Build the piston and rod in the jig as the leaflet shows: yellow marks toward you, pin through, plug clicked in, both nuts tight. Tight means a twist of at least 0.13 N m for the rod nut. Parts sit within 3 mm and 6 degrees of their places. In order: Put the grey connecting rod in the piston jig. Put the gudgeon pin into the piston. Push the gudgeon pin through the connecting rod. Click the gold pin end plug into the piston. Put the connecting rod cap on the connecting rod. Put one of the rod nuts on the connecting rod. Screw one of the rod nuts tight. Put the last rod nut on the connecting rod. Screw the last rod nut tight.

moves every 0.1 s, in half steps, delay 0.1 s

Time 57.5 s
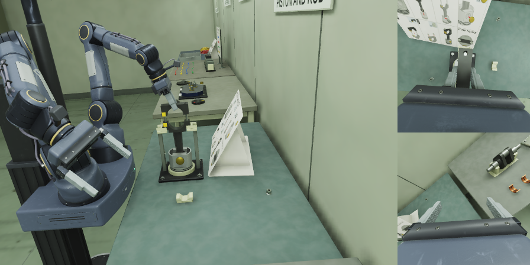C522 R446585393574566484456529415110e363518463 L469593532537593500503499400030e384515574

L498526500
L498512500
L498502500
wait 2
L498500500500500498514
hold
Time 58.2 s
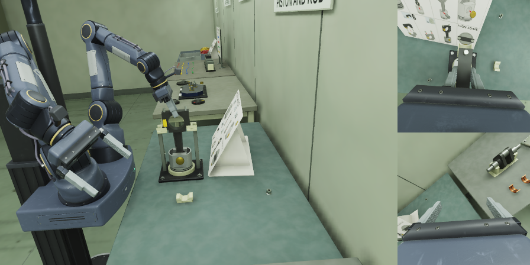C522 R446585393574566484456529415110e363518463 L469598532537593500503499400030e387515573

hold
hold
L500500500
hold
hold
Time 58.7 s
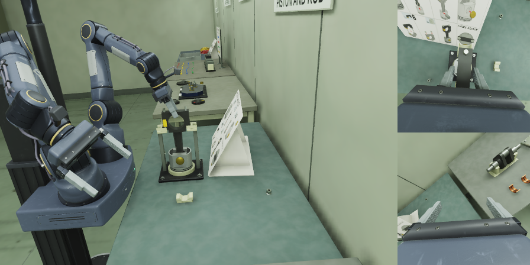C522 R446585393574566484456529415110e363518463 L469598532538593500503499400044e387515573

hold
hold
hold
L500500498
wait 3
L498472500500500500496
L498446500500502502500
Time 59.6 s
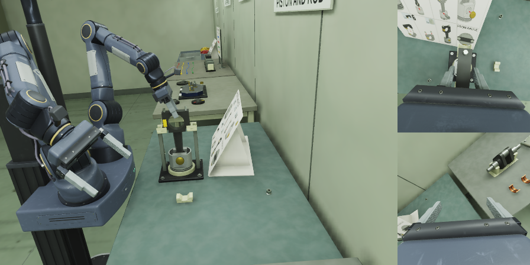C522 R446585393574566484456529415110e363518463 L469598532538593500503499400044e387515572

L499446508503512506500
L500458516509524513500
L499466524510530515500
L497470530510532515500
L487484545508532515500
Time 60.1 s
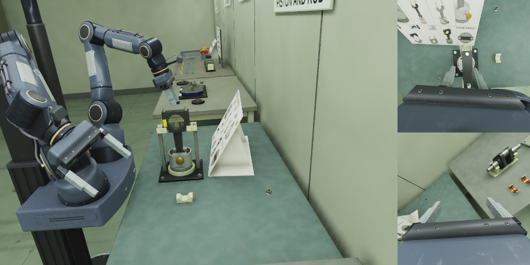C522 R446585393574566484456529415110e363518463 L469586536529596500485504401040e384515573

L477504560506532517500
L470530569502532514500
L467552575500534514500
L465564576499536512500
L463568574497536510500
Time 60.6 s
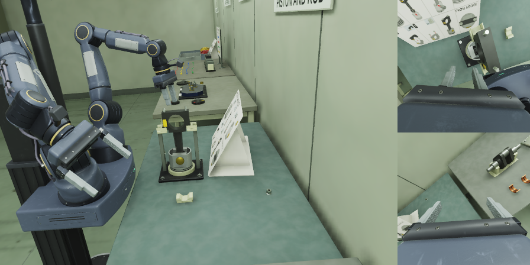C522 R446585393574566484456529415110e363518463 L462592553515599495455503411040e380516574

L464568570497534508500
L464568566495532506500
L462570564494532503500
L460572564494532501500
L461576562494532499500
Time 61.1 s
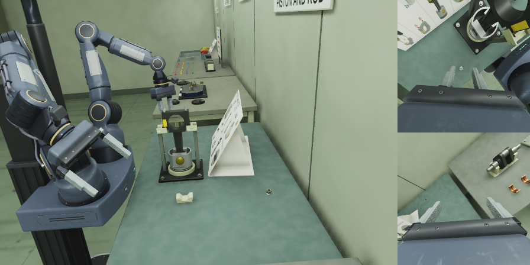C522 R446585393574566484456529415110e363518463 L452612572507599486430495429040e380515572

L464580554492532499500
L467584544493530495500
L468590537493530493500
L471594523493532489500
L477594511493530487500
